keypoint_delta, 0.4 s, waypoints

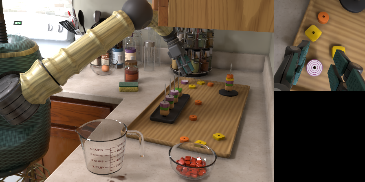R 259 495 1604, 47 86 -18, -36 0 -93, 45. Base. Camera 1490, 0 36 93, 100 0 0

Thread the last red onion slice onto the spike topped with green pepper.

R500543500499501500499501500 B500500500
